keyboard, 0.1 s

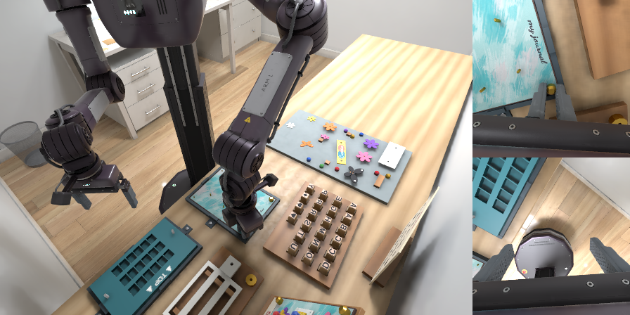R -347 536 373, 0 100 0, -100 0 0, 110. L -14 620 334, 0 100 0, 50 0 -86, 13. Base. Camera 646, -4 72 69, 100 5 0

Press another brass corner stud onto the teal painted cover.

L> f1 x13
